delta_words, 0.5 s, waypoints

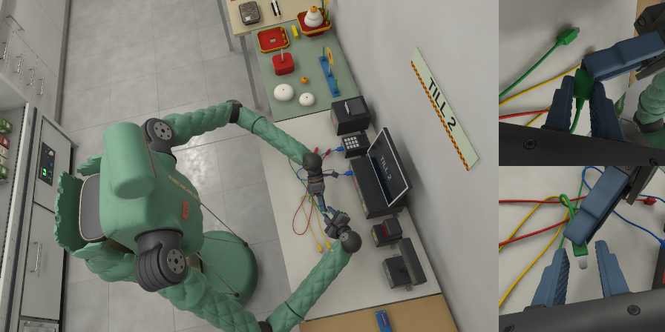R 120 1525 536, -30 54 79, 54 -59 61, 29. L 101 1525 556, 17 59 -79, -17 -77 -61, 18. Base. Camera 2468, -13 88 45, 99 15 0

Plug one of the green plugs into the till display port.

R right 23 up 7 near 45 tipnear 11 cw 8 tipleft 5 L right 22 down 7 away 10 tipaway 10 ccw 6 tipright 4 close 18 B500500500
